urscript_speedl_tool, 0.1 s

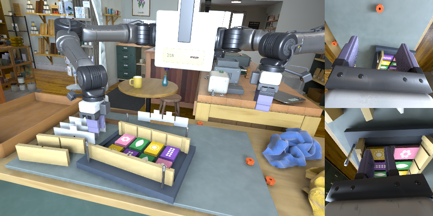R -208 326 578, 1 100 0, 24 0 97, 23. L 328 203 568, 0 100 0, -38 0 -93, 77. Base. Camera 454, 2 39 92, 100 -6 0

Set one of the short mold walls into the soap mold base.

speedl(in_tool([0.223, -0.133, 0.000, -0.04, 0.02, -0.19]), a=5) # right
rq_move(191) # right
speedl(in_tool([0.000, 0.000, 0.000, 0.00, 0.00, 0.00]), a=5) # left
rq_move(46) # left
set_base([0.000, 0.000, 0.00])
